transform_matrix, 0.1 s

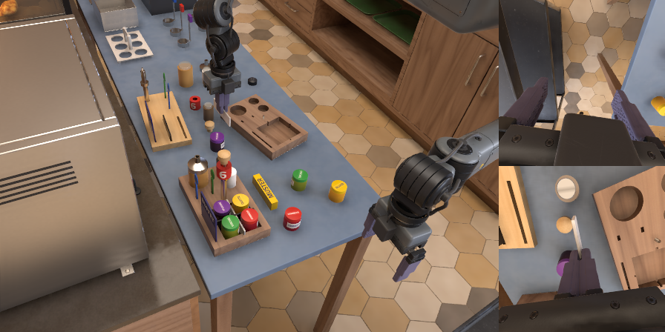R 367 -325 107, 0 0 -100, -99 -11 0, 3. L 255 298 179, 0 0 -100, 0 -100 0, 94. Base. Camera 698 591 851, -30 -64 -71, -92 38 5
right matrix: 0.111 -0.994 0.005 0.367 -0.994 -0.111 -0.002 -0.325 0.002 -0.005 -1.000 0.107; gripper: 0.003
left matrix: 1.000 0.000 0.000 0.255 0.000 -1.000 -0.001 0.298 0.000 0.001 -1.000 0.179; gripper: 0.094
base: 0.000 0.000 0.000

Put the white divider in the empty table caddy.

right matrix: 0.180 -0.984 -0.001 0.312 -0.984 -0.180 -0.008 -0.298 0.008 0.002 -1.000 0.106; gripper: 0.000
left matrix: 1.000 0.000 0.000 0.255 0.000 -1.000 0.000 0.298 0.000 0.000 -1.000 0.179
